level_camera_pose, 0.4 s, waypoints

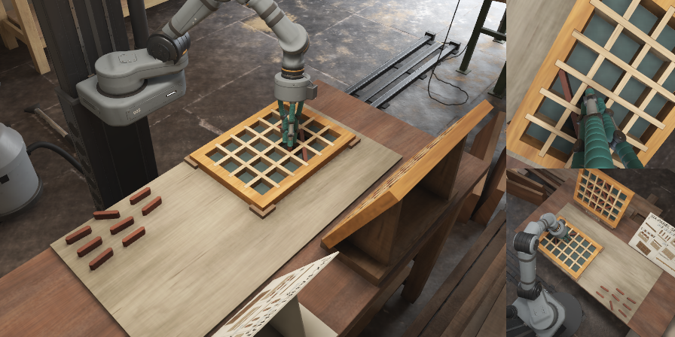R 115 899 1065, 1 97 -25, -86 -12 -50, 15. Base. Camera 963, 0 69 72, 100 -1 0
R529725516501597475414488450015 B500500500

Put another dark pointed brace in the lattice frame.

R529727517501595470414486451009
